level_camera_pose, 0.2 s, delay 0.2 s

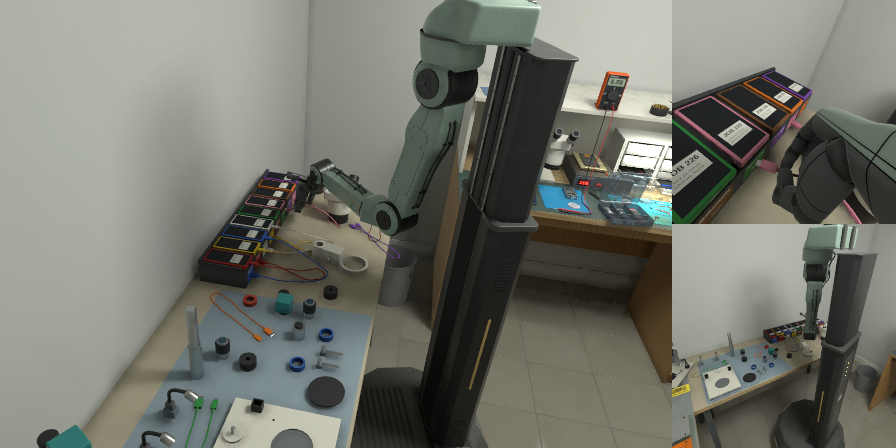R -87 920 1611, -30 95 -3, -2 2 100, 0, tips 22 49 129, 25 67 131, 8 53 80, -13 50 71. Base. Camera 1745, 3 52 86, 100 -6 0
R478730653470595497498502600000t500500500i500500500m500500500r500500500 B500500500

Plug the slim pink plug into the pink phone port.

R478730654463593507520500598000t500502499i500497499r500500501
